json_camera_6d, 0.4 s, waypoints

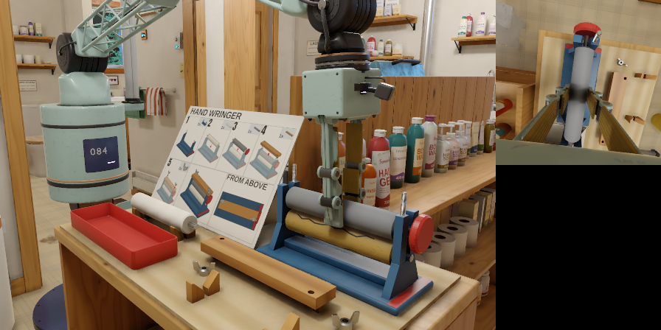R 168 77 716, 4 98 17, -73 15 -67, 42. Camera 358, 0 -98 -21
{"arm": {"position": [0.168, 0.077, 0.716], "rotation": [0.683, 0.093, -0.724, -0.729, 0.147, -0.668], "gripper": 0.042}}

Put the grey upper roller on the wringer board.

{"arm": {"position": [0.160, 0.009, 0.693], "rotation": [0.683, 0.091, -0.724, -0.729, 0.146, -0.669], "gripper": 0.030}}
